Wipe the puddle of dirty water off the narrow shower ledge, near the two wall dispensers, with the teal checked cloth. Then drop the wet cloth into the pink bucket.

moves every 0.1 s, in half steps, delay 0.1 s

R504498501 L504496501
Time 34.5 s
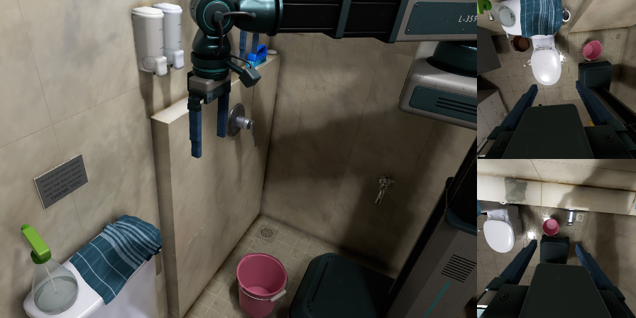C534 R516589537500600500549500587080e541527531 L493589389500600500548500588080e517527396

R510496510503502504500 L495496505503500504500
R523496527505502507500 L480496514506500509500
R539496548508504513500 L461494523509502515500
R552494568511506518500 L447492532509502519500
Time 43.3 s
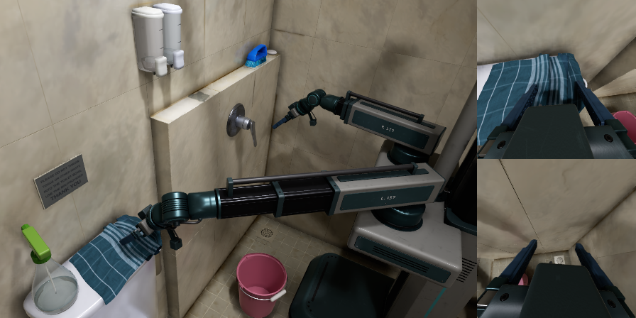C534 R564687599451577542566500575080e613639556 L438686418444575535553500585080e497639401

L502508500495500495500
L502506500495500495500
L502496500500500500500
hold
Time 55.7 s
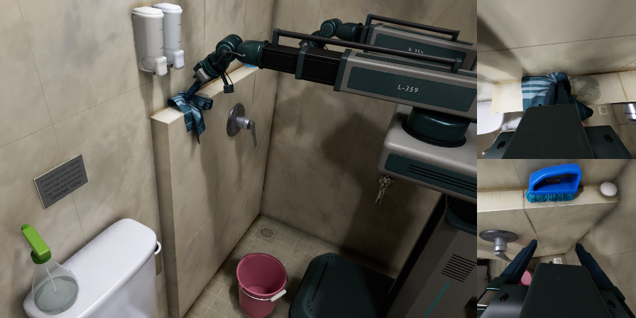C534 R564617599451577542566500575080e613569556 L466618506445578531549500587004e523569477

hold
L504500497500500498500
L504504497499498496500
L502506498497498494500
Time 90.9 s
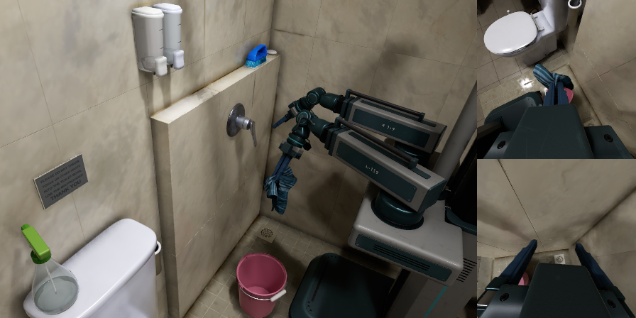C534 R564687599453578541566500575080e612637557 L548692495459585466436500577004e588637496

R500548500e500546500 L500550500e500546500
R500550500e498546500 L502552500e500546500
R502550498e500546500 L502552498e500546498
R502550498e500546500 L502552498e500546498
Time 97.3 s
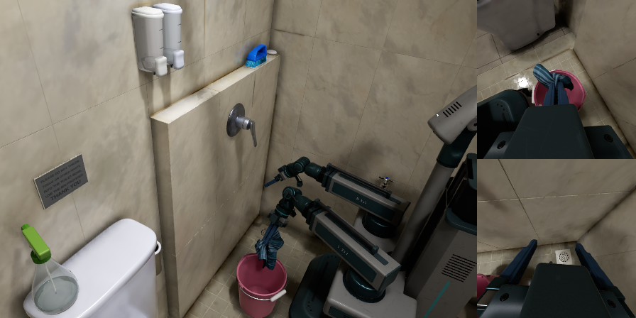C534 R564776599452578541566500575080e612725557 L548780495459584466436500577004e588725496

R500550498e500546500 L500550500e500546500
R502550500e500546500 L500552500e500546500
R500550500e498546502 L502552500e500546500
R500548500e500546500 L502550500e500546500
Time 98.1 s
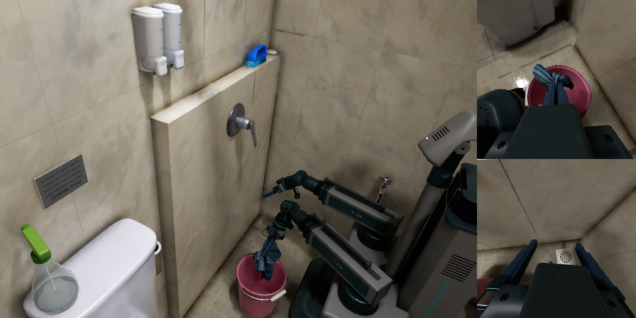C534 R564794599452577542566500575080e613745556 L548798495457583465436500577004e588745496

hold
L502498500
hold
hold
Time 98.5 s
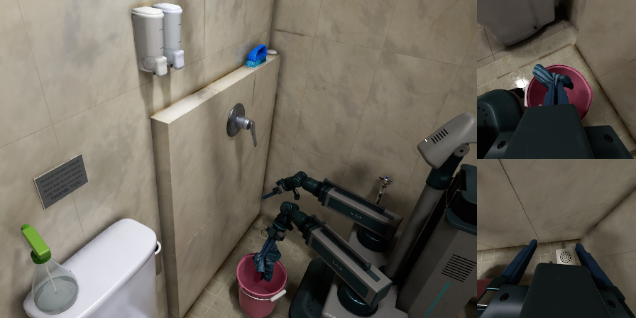C534 R564795599451577542566500575080e613747556 L548799495457583465436500577004e588747496

hold
hold
hold
hold
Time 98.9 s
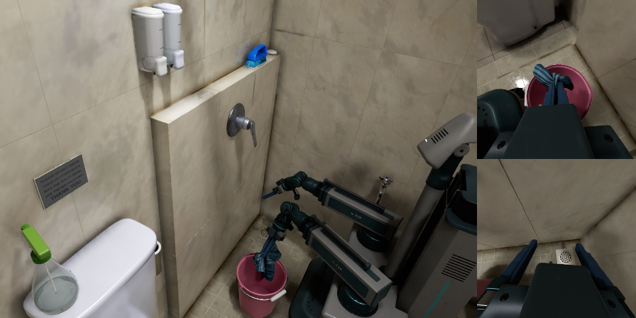C534 R564795599451577542566500575080e613747556 L548799495457583465436500577004e588747496

hold
hold
hold
hold
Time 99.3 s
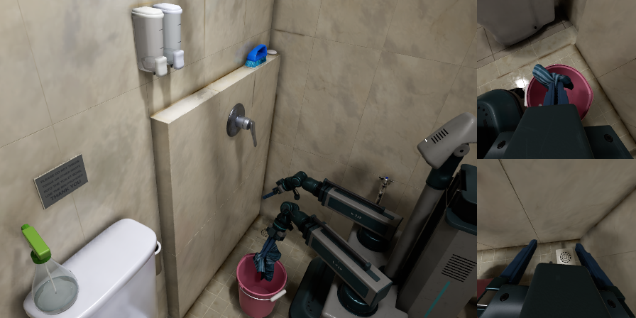C534 R564795599451577542566500575080e613747556 L548799495457583465436500577004e588747496

hold
hold
hold
hold
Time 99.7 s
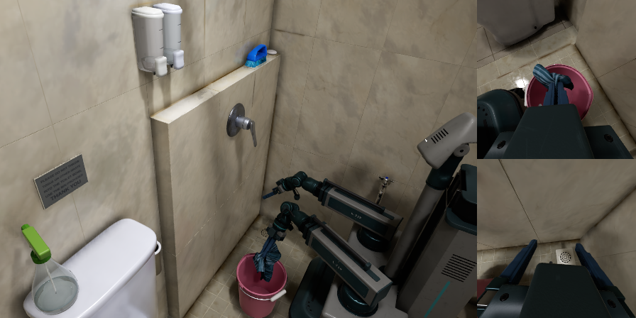C534 R564795599451577542566500575080e613747556 L548799495457583465436500577004e588747496

L500498500500500500540
L500498500500500500540
L500498498500500500540
L500498498500500500540
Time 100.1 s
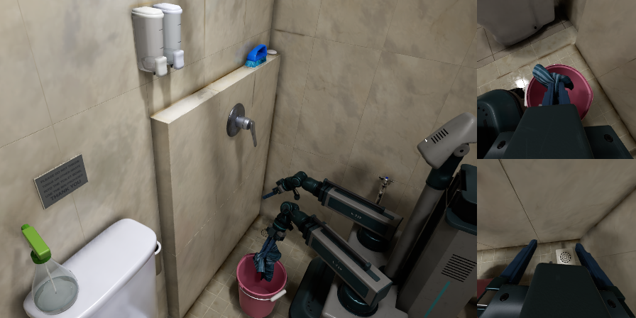C534 R564795599451577542566500575080e613747556 L548799495457583465436500577015e588747496

L500498500500500500540
L500498500500500500540
L500498500500500500529
hold
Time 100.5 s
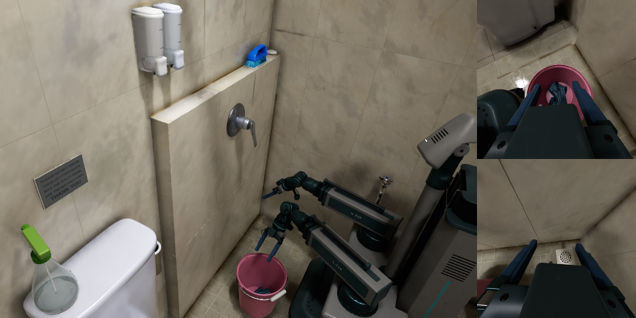C534 R564795599451577542566500575080e613747556 L548799495458583465436500577072e588747496

hold
hold
hold
hold
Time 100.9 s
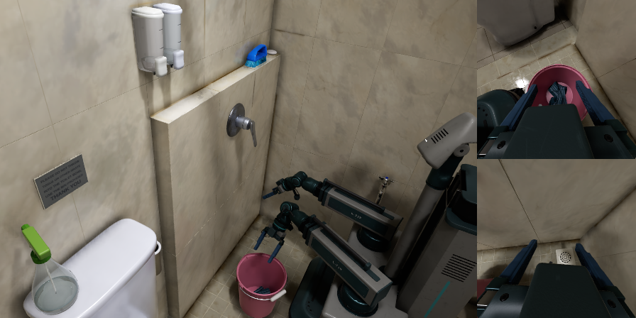C534 R564795599451577542566500575080e613747556 L548799495458583465436500577080e588747496

hold
hold
R500494500 L502494500
R500482500e500484500 L502482500e502484500
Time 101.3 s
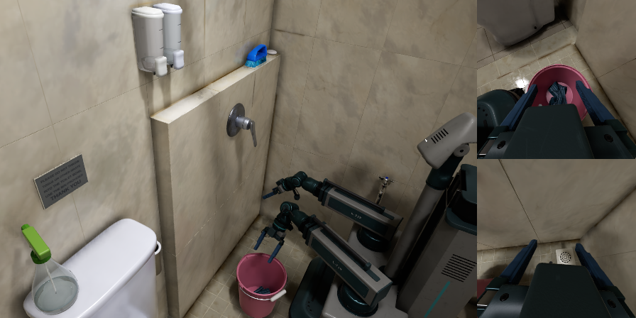C534 R564795599451577542566500575080e613747556 L548799495458583465436500577080e588747496

R502464500e502468500 L500464500e500468500
R502448498e504456497 L500450498e502456502
R500438498e505452495 L500440498e505452503
R500438500e505454495 L500438500e505454503
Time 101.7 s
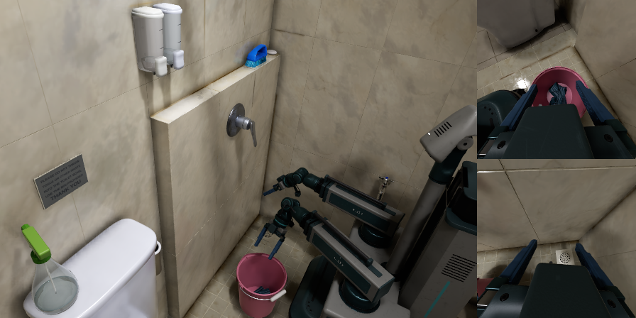C534 R564788599451576542566500575080e613741556 L548792495457583465436500577080e588741496

R500440500e504454497 L500440500e503454504
R500446500e502454500 L502446500e502454500
R500454500e496454503 L502454500e497454496
R500470500e495468505 L500472500e495468495
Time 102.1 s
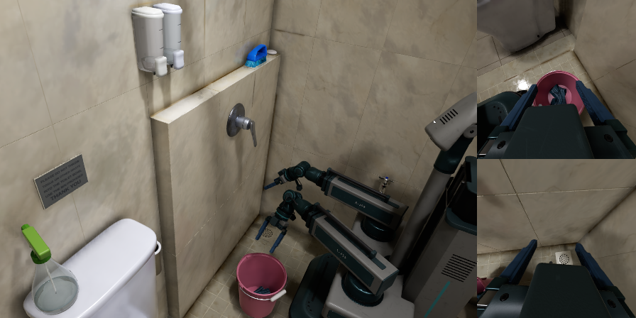C534 R564777599451576543566500575080e613731556 L548782495457583464436500577080e589731497

hold
hold
hold
hold
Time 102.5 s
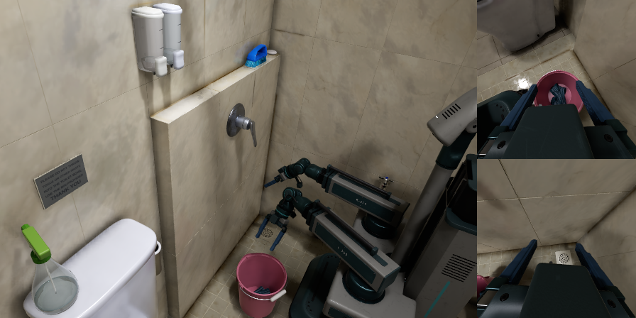C534 R564775599451577542566500575080e613727556 L548780495458584465436500577080e588727496

hold
hold
hold
hold
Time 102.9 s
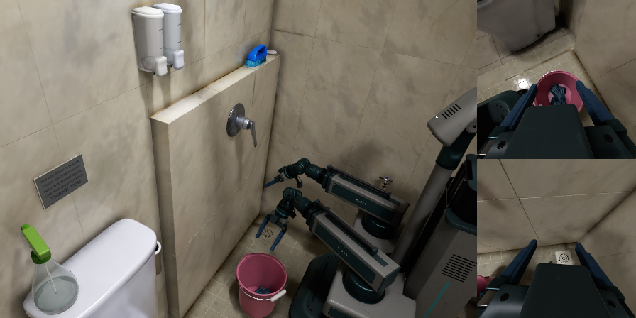C534 R564775599451577542566500575080e613727556 L548780495458584465436500577080e588727496

hold
hold
hold
hold
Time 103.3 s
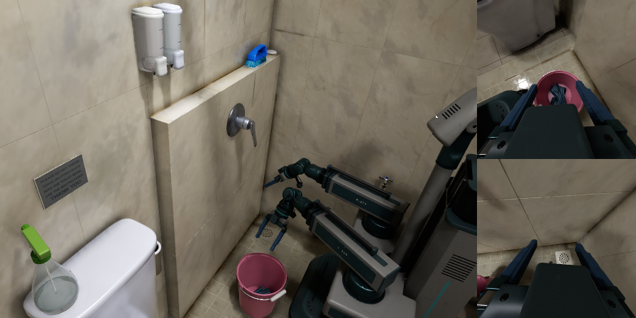C534 R564775599451577542566500575080e613727556 L548780495458583465436500577080e588727496

hold
hold
hold
hold
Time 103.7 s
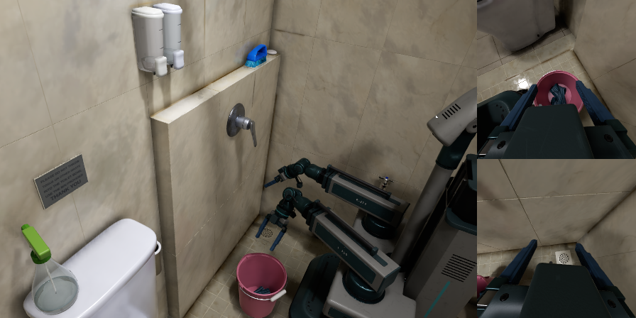C534 R564775599451577542566500575080e613727556 L548780495458583465436500577080e588727496

hold
hold
hold
hold
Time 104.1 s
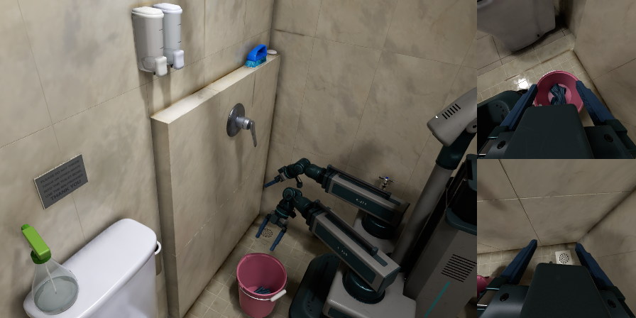C534 R564775599451577542566500575080e613727556 L548780495458583465436500577080e588727496

done
